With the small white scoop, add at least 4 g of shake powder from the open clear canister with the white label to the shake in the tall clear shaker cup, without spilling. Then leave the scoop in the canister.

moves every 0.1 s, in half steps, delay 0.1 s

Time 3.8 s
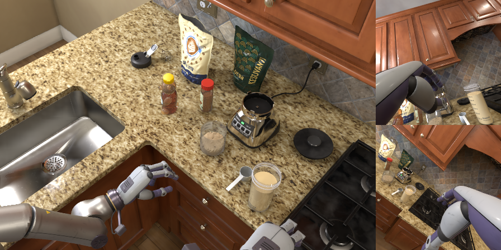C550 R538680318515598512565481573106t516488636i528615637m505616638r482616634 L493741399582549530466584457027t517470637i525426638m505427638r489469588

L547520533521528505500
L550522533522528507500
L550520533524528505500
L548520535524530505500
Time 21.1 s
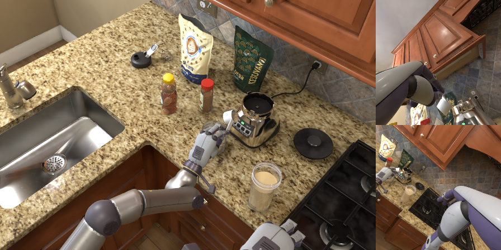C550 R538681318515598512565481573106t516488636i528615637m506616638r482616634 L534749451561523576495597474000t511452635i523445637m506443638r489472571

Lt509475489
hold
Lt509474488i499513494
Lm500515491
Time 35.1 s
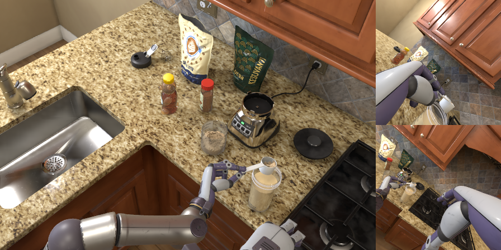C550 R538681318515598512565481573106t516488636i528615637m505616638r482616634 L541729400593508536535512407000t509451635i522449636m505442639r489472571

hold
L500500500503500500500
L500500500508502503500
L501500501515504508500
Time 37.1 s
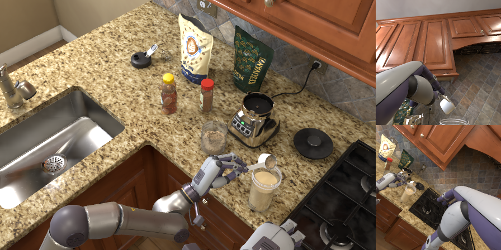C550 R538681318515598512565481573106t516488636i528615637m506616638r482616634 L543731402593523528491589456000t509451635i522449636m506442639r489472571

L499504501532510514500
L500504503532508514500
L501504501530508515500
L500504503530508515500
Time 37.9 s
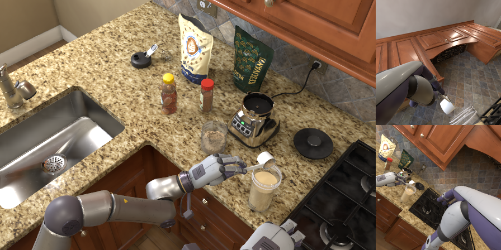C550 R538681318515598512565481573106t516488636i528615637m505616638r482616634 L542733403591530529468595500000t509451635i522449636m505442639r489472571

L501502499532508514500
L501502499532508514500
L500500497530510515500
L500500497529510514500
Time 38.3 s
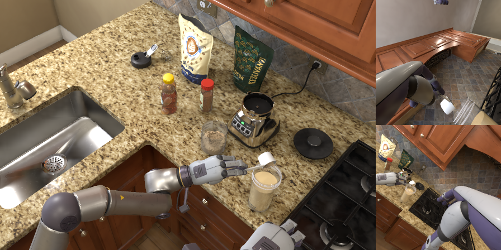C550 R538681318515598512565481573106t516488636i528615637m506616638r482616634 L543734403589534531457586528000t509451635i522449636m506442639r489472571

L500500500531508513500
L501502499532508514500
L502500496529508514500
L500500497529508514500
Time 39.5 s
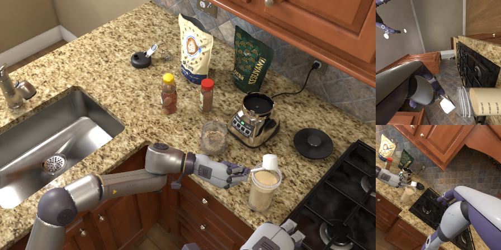C550 R538681318515598512565481573106t516488636i528615637m506616638r482616634 L543734402584538540448531580000t509451635i522449636m506442639r489472571

L500502500507502505500t511474488
Lt511475488i499510495
hold
hold
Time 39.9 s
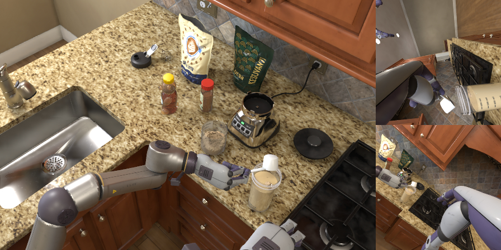C550 R538681318515598512565481573106t516488636i528615637m505616638r482616634 L543735402583538541448526582000t509451635i522449636m506442639r489472571

Lt511474488
hold
hold
hold
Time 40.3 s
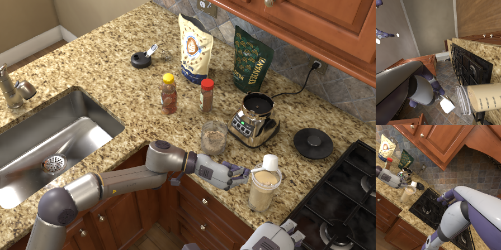C550 R538681318515598512565481573106t516488636i528615637m505616638r482616634 L543735402583538540448526582000t509451635i522449636m506442639r489472571

hold
hold
L500498500494498497500
L500496500486496494500
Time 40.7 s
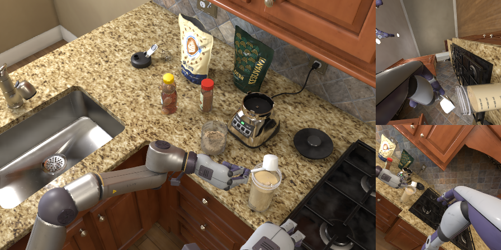C550 R538681318515598512565481573106t516488636i528615637m506616638r482616634 L543735402583538540448527581000t509451635i522449636m505442639r489472571

L501492499478492491500
L501490499472490488500
L500492500471490486500
L499492501469488487500
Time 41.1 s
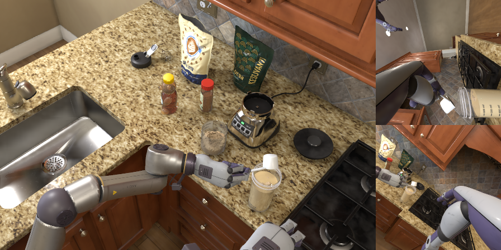C550 R538681318515598512565481573106t516488636i528615637m505616638r482616634 L544733401584538539447544572000t509451635i522449636m506442639r489472571

L500492500469488487500
L500492500471488486500
L500492500469488487500
L500490500469488487500
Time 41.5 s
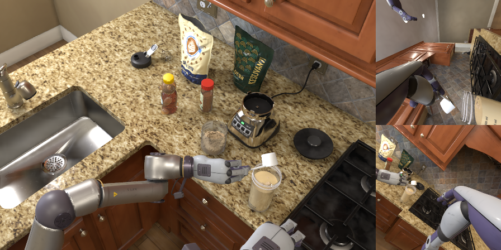C550 R538681318515598512565481573106t516488636i528615637m505616638r482616634 L543731401584539537447565554000t509451635i522449636m506442639r489472571

L498492504468488486500
L495492510471488486500
L482496530472488488500
L468498554471486489500
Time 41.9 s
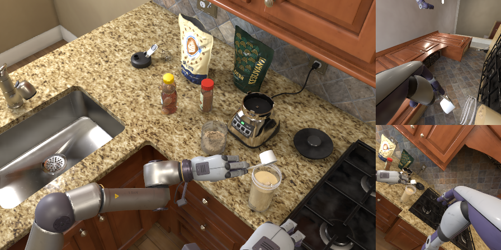C550 R538681318515598512565481573106t516488636i528615637m506616638r482616634 L543730403585538535450580533000t509451635i522449636m506442639r489472571

L460502569468486489500
L457504575469486490500
L453510582472486496500
L453516584477488502500
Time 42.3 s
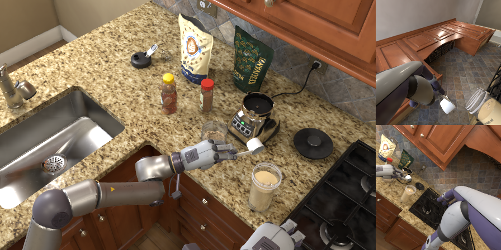C550 R538681318515598512565481573106t516488636i528615637m505616638r482616634 L535730416585540535455588510000t509451635i522449636m505442639r489472571

L454522586483492508500
L457528586488494511500
L457530586490494512500
L458532585489496515500
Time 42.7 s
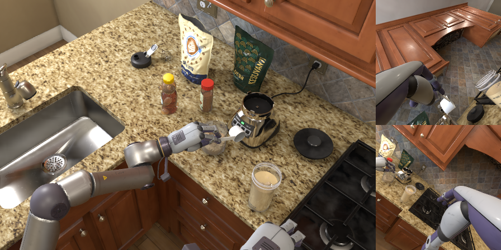C550 R538681318515598512565481573106t516488636i528615637m506616638r482616634 L523736437580549534449586493000t509451635i522449636m505442639r489472571

L460530580492496515500
L464528574492496512500
L472520555494498508500
L481516539495498507500
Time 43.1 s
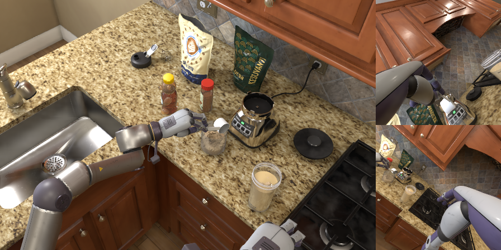C550 R538681318515598512565481573106t516488636i528615637m506616638r482616634 L514743454573560532441580486000t509451635i522449636m506442639r489472571

L492508518
hold
hold
hold
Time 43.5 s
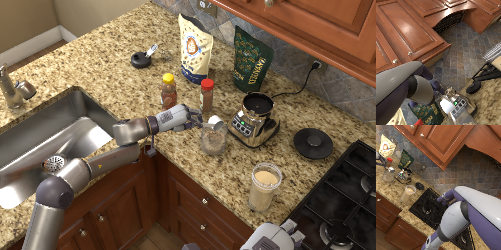C550 R538681318515598512565481573106t516488636i528615637m505616638r482616634 L512745457572562532439578485000t509451635i522449636m506442639r489472571

hold
hold
L506508503496498504500
L510518507490496509500
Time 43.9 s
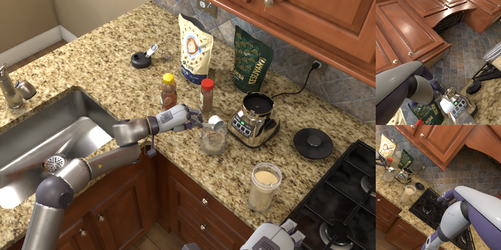C550 R538681318515598512565481573106t516488636i528615637m505616638r482616634 L512745457572562532439578485000t509451635i522449636m505442639r489472571

L511524509487496512500
L511524509485496514500
L512524510485496514500
L509522510488496511500
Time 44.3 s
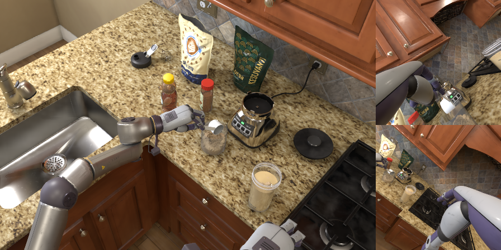C550 R538681318515598512565481573106t516488636i528615637m506616638r482616634 L515750459564572527433570475000t509451635i522449636m505442639r489472571

L508520509490496509500
L507520507491496508500
L507526507491496505500
L508532506491496505500
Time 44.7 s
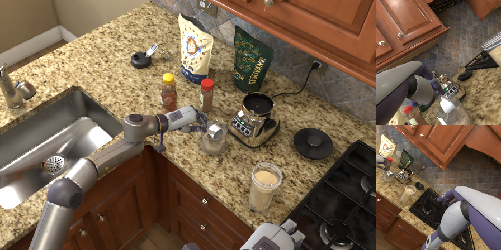C550 R538681318515598512565481573106t516488636i528615637m505616638r482616634 L516756461558578523429562467000t509451635i522449636m506442639r489472571

L508536506491496505500
L505534506493496504500
L503520503494496503500
hold
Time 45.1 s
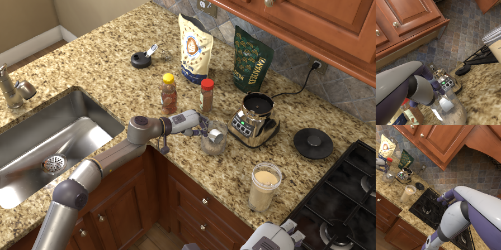C550 R538681318515598512565481573106t516488636i528615637m506616638r482616634 L517763462555581520428558462000t509450635i522449636m506442639r489472571

hold
hold
hold
hold
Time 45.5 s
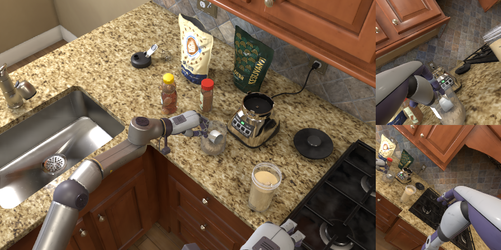C550 R538681318515598512565481573106t516488636i528615637m506616638r482616634 L518763462554582520428557461000t509450635i522449636m506442639r489472571

hold
hold
Lt510478490i499508496m500515491r500500501
Lt509493497i500497500m500504496r500500508
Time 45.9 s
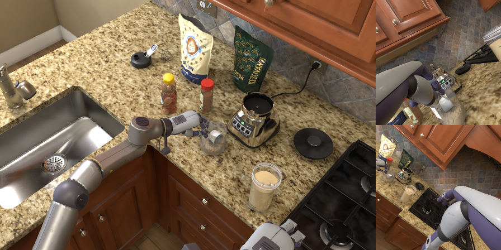C550 R538681318515598512565481573106t516488636i528615637m506616638r482616634 L518763462554582520428557461000t509450635i522449636m506441639r489472571

Lt507511502i501487502m500492498r500500513
Lt506517503i501484502m500490499r500499513
Lt508519503i501485501m500490500r500497510
Li501490500
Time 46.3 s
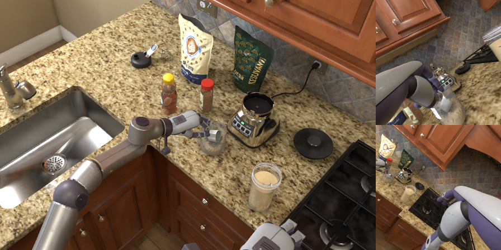C550 R538681318515598512565481573106t516488636i528615637m505616638r482616634 L518763462554582519428557461006t514459636i523437638m505435637r489472583

Lt501503500i500496500m500498500
hold
L493488498t499502500i500497500m500497500
L483468494t500502500
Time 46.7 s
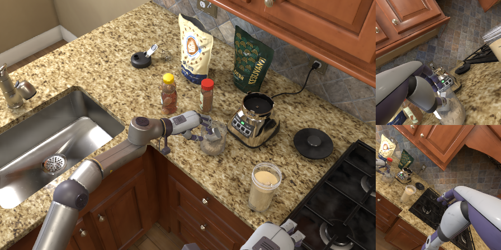C550 R538681318515598512565481573106t516488636i528615637m506616638r482616634 L518763462554582519428557461023t517469637i524429638m506429638r489469588

L475446490t500504500i500496500m500496500
L472432490t500505500i500496500m500495500
L472422490
L475414490t500508500i501492500m500492500
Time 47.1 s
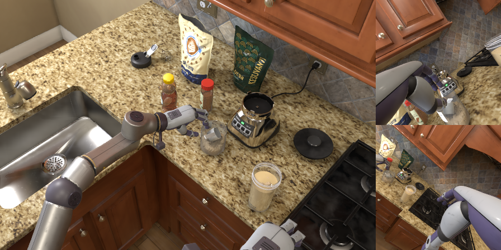C550 R538681318515598512565481573106t516488636i528615637m505616638r482616634 L513753460554582520428557461032t516473637i525424638m506424638r489469588

L480420494t500512500i501488500m500488500
L485438495t500511500i501489500
L490462495
L496484498
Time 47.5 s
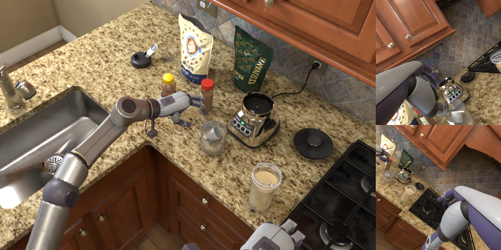C550 R538681318515598512565481573106t516488636i528615637m506616638r482616634 L509736458554582520428557461055t516484637i526413638m505412638r489469588

Lm500499500
hold
hold
hold
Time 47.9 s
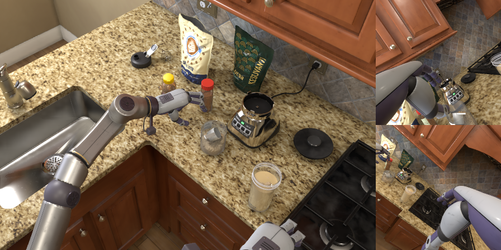C550 R538681318515598512565481573106t516488636i528615637m505616638r482616634 L508734458554582520428557461060t516487637i526410638m505410638r489469588

hold
hold
hold
hold
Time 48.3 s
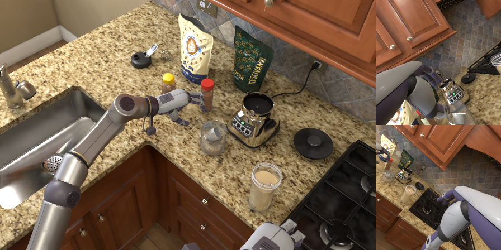C550 R538681318515598512565481573106t516488636i528615637m505616638r482616634 L508734458554582519428557461060t516487637i526410638m506410638r489469588

hold
hold
hold
hold
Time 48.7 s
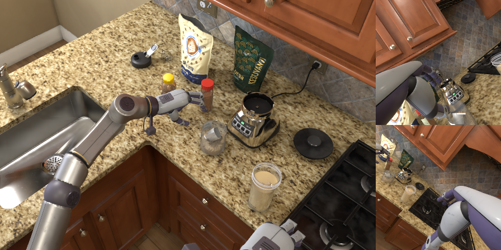C550 R538681318515598512565481573106t516488636i528615637m505616638r482616634 L508734458554582519428557461060t516487637i526410638m505410638r489469588

hold
hold
hold
hold
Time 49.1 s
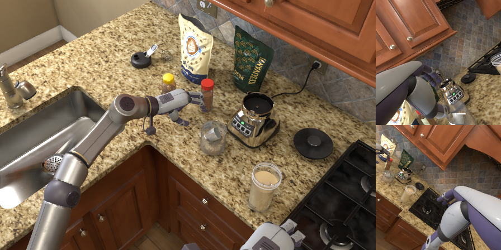C550 R538681318515598512565481573106t516488636i528615637m506616638r482616634 L508734458554582519428557461060t516487637i526410638m505410638r489469588

done
